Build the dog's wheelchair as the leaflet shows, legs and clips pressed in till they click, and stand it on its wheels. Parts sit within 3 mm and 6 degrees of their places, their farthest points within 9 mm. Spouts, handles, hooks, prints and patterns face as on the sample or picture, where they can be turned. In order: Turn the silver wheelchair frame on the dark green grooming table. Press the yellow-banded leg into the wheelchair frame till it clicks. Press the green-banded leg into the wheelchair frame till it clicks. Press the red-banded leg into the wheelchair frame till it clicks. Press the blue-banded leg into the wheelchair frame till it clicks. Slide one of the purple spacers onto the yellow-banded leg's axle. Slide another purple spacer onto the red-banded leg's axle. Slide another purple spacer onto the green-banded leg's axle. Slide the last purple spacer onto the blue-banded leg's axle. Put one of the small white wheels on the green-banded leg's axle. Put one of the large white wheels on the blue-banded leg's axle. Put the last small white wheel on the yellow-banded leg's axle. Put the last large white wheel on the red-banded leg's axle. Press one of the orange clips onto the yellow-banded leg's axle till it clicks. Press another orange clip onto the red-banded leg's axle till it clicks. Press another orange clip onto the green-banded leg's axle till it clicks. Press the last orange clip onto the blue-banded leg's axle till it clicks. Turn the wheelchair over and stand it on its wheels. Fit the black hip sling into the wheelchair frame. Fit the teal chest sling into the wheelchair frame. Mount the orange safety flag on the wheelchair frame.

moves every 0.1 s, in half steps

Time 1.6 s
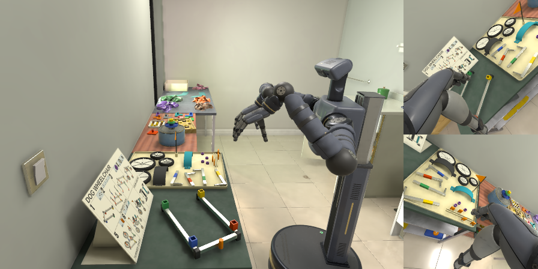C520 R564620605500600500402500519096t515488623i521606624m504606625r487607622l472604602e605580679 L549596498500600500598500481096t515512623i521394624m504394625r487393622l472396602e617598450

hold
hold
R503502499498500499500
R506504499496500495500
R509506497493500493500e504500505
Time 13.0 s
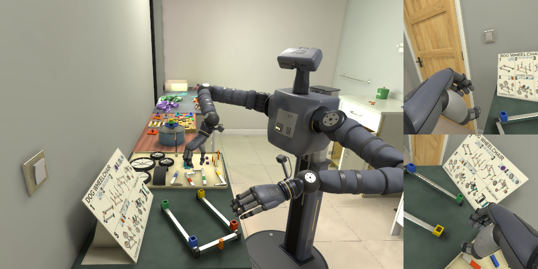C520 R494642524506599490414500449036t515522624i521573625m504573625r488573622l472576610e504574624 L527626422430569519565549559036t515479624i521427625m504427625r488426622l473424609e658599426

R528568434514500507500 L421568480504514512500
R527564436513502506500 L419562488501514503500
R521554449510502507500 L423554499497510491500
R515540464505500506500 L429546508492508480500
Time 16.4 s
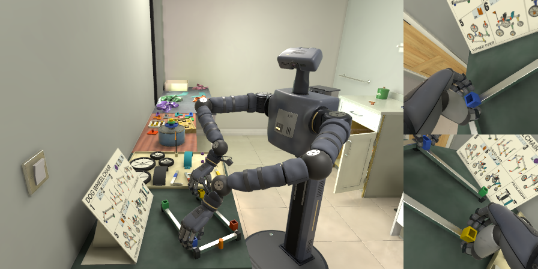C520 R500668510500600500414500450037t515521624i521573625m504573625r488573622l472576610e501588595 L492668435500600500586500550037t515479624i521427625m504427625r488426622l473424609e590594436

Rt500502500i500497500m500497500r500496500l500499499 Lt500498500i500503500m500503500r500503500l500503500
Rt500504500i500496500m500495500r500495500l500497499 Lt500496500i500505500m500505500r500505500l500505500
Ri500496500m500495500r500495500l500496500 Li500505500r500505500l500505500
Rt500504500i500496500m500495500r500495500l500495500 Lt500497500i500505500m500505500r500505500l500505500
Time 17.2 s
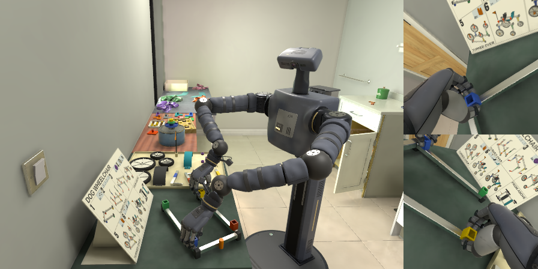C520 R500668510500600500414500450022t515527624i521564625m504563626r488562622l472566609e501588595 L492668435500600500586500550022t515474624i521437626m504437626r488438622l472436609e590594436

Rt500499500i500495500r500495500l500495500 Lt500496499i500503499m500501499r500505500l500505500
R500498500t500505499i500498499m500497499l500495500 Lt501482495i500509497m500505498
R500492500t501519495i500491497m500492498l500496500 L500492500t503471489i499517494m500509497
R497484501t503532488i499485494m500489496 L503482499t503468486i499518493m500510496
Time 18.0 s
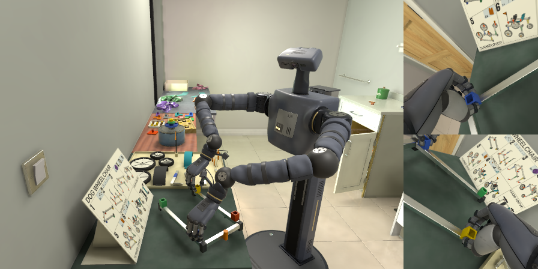C520 R494662512500600500422500438018t515530624i522563625m504563626r488557622l472558609e501584601 L498662436499600500578500563018t516470624i521437626m504437626r488444622l472442609e593591434

R457488507500468500500e500480532 L536488518500468500500
R457496507498468499500e501482520 L538496519501468498500
R457498502498468499500 L539500521501470498500
R458498501500468500500 L536500525501470498500
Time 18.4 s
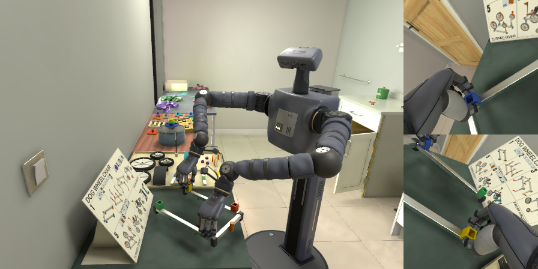C520 R484661513501600500440501420018t515530624i522563625m504563626r488557622l472558609e501580606 L506661440499600500561500579018t516470624i521437626m505437626r488444622l472442609e595590432

R460500499500470500500 L537500528501468498500e496498502
R459498496500470500500 L536500529498468499500e492496504
R461498493499468502500 L535500531498468499500
R462498491499468502500 L533498533501468498500
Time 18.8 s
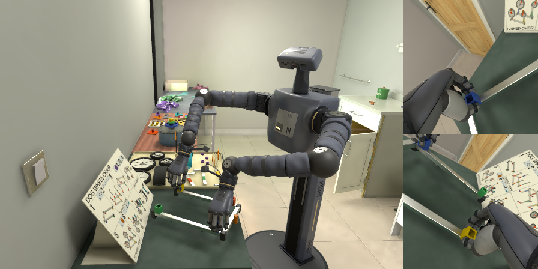C520 R475661512500600500460500408018t515530624i522563625m504563626r488557622l472558609e501579605 L514661447499600499539501592018t516470624i521437626m505437626r488444622l472442609e593591433

R463498490500468500500 L531498536501470498500
R465500488500468500500 L530500537501470498500
R467500487500468500500 L529500539501468498500
R470502484502468501500 L527502542500468500500
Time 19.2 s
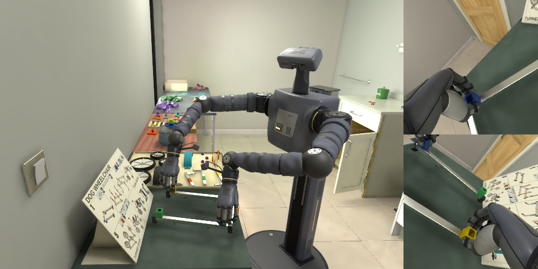C520 R467661509501600500483500401018t515530624i522563625m504563626r488557622l472558609e501587602 L520661455500600500516500599018t516470624i521437626m505437626r488444622l472442609e590593436

R471512482501468503500 L526512544500470500500e474514521
R475524480499470502500 L524526543501472498500e475520522
R483532486500478500500 L516530530501478498500e483524518
R491530492500488500500 L508530517501488498500e488520514
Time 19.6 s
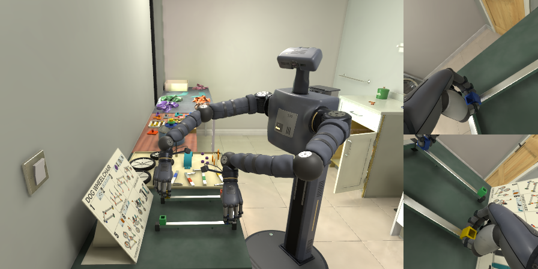C520 R462667505501600500502500400018t515530624i522563625m504563626r488557622l472558609e503597592 L525667463500600500497500600018t516470624i521437626m505437626r488444622l472442609e585597440

R498518496 L504518508500496500500
R500504500499498502500
R502502501
hold
L498502499t502476491i499516494m500509496
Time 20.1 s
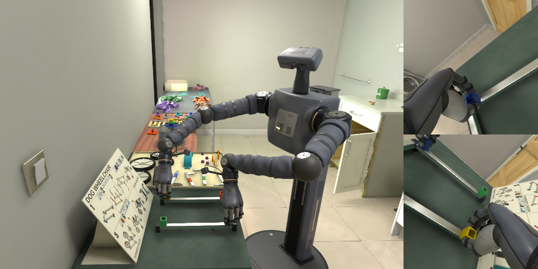C520 R462668505500600499504499400018t515530624i522563625m504563626r488557622l472558609e503599591 L525668463500600500496500600018t516470624i521438626m504437626r488444622l472442609e584599441

Lt501491498i500505499m500503499
Lt500501500i500499500m500499500r500499500l500499500
Lt500502500i500498500m500498500r500497500l500497500
L500500500t500503500i500497500m500497500r500496500l500496500
L500492500t500504500i500496500m500496500r500495500l500495500
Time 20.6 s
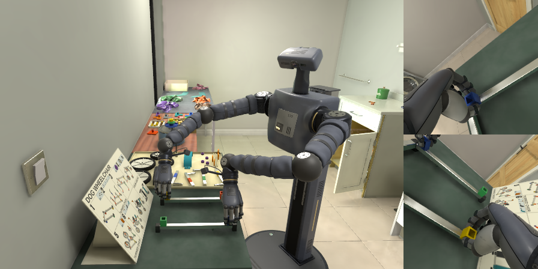C520 R462668505500600499504499400018t515530624i522563625m504563626r488557622l472558609e503599591 L525668463500600500497500600024t515473624i521435626m504435626r488441622l472439609e585599441

L500478500t500509500i500490500m500490500r500487500l500487500
L500462500t500507500l501488500
L500454500i500495499m500495499r500489500l500489500
L500460500e497472498
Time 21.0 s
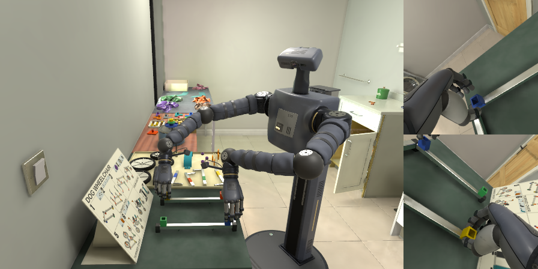C520 R462668505500600499504499400018t516530624i522563625m504563626r488557622l472558609e503599591 L525661463500600500496500600040t515481624i521426626m504425626r488428622l473426609e585596440

L500472500l500497500e497470498
L500486500
hold
hold
hold
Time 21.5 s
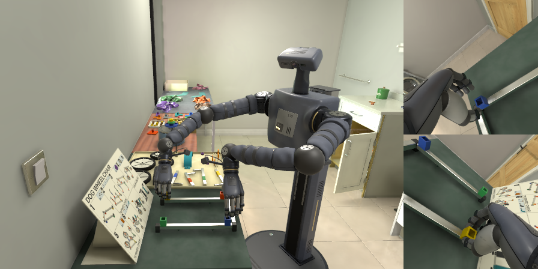C520 R462668505500600499504499400018t516530624i522563625m504563626r488557622l472558609e503599591 L525657463500600500496500600041t515481624i521426625m504426625r488426622l473423609e585592439

Lt500503501i500495502m500498501r500501500
Lt499512502i501485503m500490502r500513494l501506499
Lt500523501i502479501m501479502r501530476l504525491
Lt500526498i502476497m502473499r502532457l507538469
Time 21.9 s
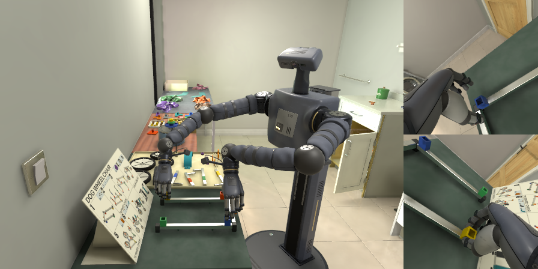C520 R462668505500600499504499400018t516530624i522563625m504563626r488557622l472558609e503599591 L525657463500600500496500600075t515499626i523408627m505410627r490449606l475441604e585592439

Lt500519497i502483497m502478498r499519454l505529455
Lm501488498r501505473l502511465
Ri498480492m501486494 Li500497499r501500491l500501483
Lr501500498l501500497
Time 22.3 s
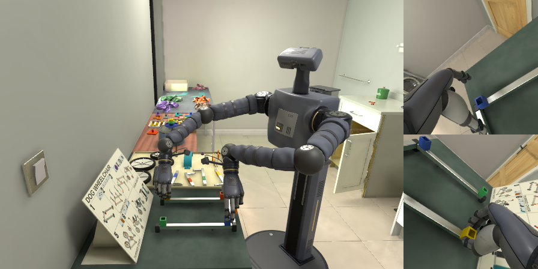C520 R462668505500600499504499400018t516530624i520563625m505563626r488557622l472558609e503599591 L525657463500600500496500600096t515512623i524395624m506394625r490461570l478462563e585592439

R500502500t503524491i499485494m500489495 L499500502t500496501i500507501m500504500r501499496l500499496
Rt501509498i501495499m499496499 L494498513502506501500t500488501i500516501m500512500
R501502498t500499500i501501500m500501500r500501500l500501500 L489498527503514499500t500484501i500515501m500512500
Rt500498500i501502500m500502500r500503500l500503500 L485496548503524499500t500487500i500512500m500512500
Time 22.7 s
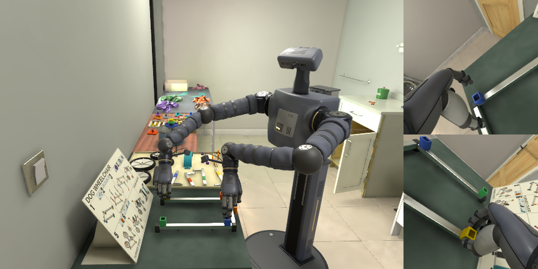C520 R462668505500600500504500400021t515528624i521564626m504564626r488557622l472558609e503599591 L524657467500600501504499600076t515499624i524410625m506405625r490459566l478461560e584592440

R500500500t500498500i501503500m500504500r500504500l500504500 L480496564503532502500t500488500i500512500m500512500
R500490500t500497500i500504500m500504500r500505500l500505500 L480496571503534502500t500487500i500512500m500512500e476496520
R500476500t500490500i500510500m500510500r500513500l500513500 L485498575503534499500t500486500i500512500m500512500e475494522
R500458500t500492500i500508500m500508500r500511500l500513500 L489500577503536499500t500489500i500512500m500512500e471494529
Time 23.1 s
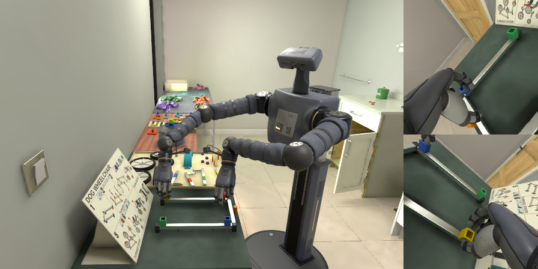C520 R462664505500600500504500400035t515522624i521571626m504572626r488567622l472569609e503598591 L520656484500600503530497595046t515483624i524425626m506420625r490459566l478461560e578591445

R501446506501502498500t500495500i500505500r500511500l500511500 L492504579500536500500t500490500i500512500m500512500
R504440527499510494500e490460544 L496506584500536500500t500491500i500506500m500512500
R506438548494520491500e490454575 L499508587500536500500t500501500i500501500m500501500
R508438566493526488500l501501500e496456594 L501508590500534500500t501492498i499506498m500504498r500500499l501500499
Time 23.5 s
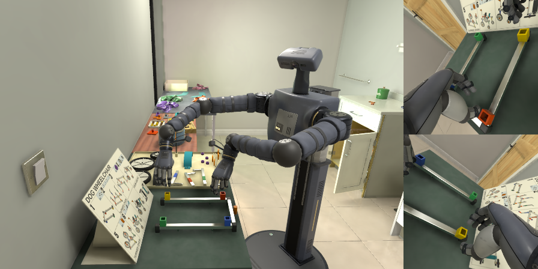C520 R463651512504600497493497400041t515519624i521574626m504575626r488575622l472576609e501589601 L519658502501600503555497583030t515477624i524433626m506430625r490459566l478461560e571592452

R511438576493530486500e503458602 L502508593500534500500t500498500i500502500m500503500r499500500l501500500
R512438578491530484500e510464599 L503510594502536501500t500497500
R512438578492530483500e520464598 L506512594502536501500t500498500i501500500m500500501
R511438576492532483500e526464593 L511512594502536501500t502483495i499508497m500507497r500500498l500500498
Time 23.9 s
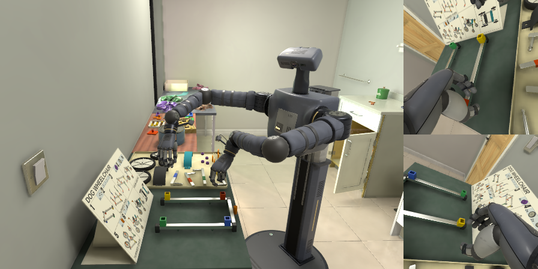C520 R466637529514598489469493405041t515519624i521574626m504575626r488575622l473577609e503581623 L520660524502600503576497565022t515471624i524436625m506434625r490460566l479461560e564593463

R513440577491532484500 L511514594501534503500t500497499i500502499m500502499r501500500l500501500
R512440578493530486500 L515516595499534502500t501491497i499504499m500506498r500500498l500500498e479526551
R512440578494530484500 L517518596499536502500t499509503i501495502m500497502r500500501l500500501e488554553
R513440577492530483500 L519518596499536502500e499576548
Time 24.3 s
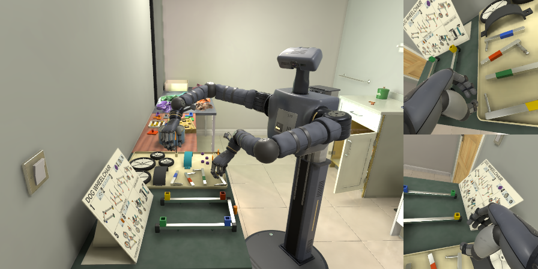C520 R469624546521595478446493416041t515519624i521574626m504575626r488575622l473577609e511575643 L523664545501600501591498542014t516467623i523438625m506437624r490460565l479461559e560600475

R511438576492530483500 L524518589499534502500e505578549
R512438578494532484500 L521514572498526503500e508564542
R512440578493532486500 L514510551498518503500e507544532
R513440577493530486500 L508506524e504522515
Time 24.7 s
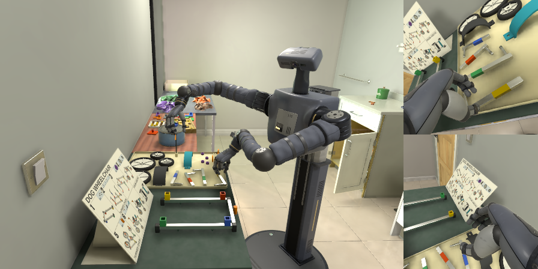C520 R472610563525591466427495432041t515519624i521574626m504575626r488575622l473577609e523574659 L527667559500600499597500525022t515472624i524435625m506435625r490460566l478461559e561614485

R513442574493528486500 L503502507502502501500
R510450563495524487500
R507462546495520489500
R505480525
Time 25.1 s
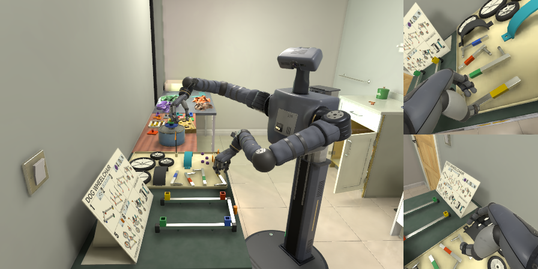C520 R474600576526587458416499446041t515519624i521574626m504575626r488575622l473577609e532577668 L527667560500600500597500525022t515472624i524435625m506435625r490460566l478461559e561615485

hold
hold
hold
hold
hold
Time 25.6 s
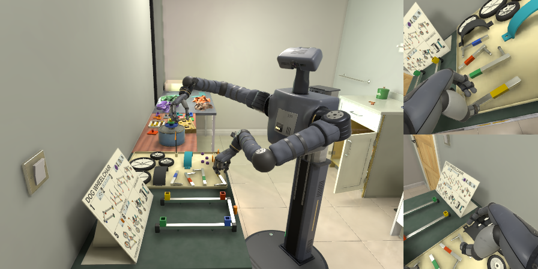C520 R474600576527587458416500446041t515519624i521574626m504575626r488575622l473577609e533577668 L527667559500600500597500525022t515472624i524435625m506435625r490460566l478461559e561615485

L498508499e506512499
L497520498e510524500
L497528498e516536501
L497530498e521542502
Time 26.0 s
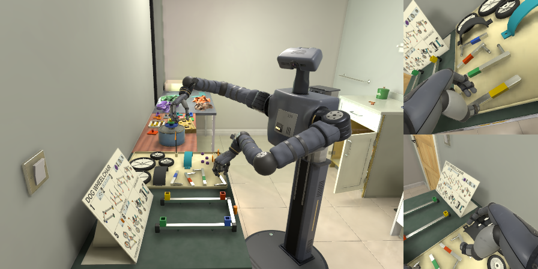C520 R474600576527587458416500446041t515519624i521574626m504575626r488575622l473577609e533577668 L526671559500600500597500525022t515472624i524435625m506435625r490460566l478461559e563619485

L497526498e521536502
L498520499500500500500e515526503
L496514499e511520502
L492510497e511518502
